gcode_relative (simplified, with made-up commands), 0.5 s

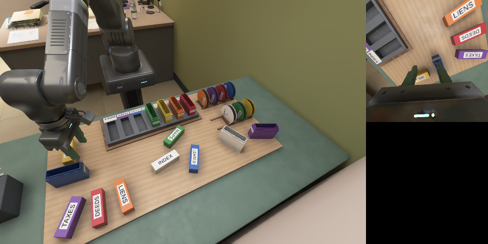R 564 -248 127, 0 1 -100, 93 -38 -1, 50. Base. Camera 942 -89 575, -59 31 -75, 42 91 4

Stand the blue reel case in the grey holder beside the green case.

G91 G1 X25.2 Y-58.8 Z-17.1 A0.0 B0.0 C17.3 S50.0
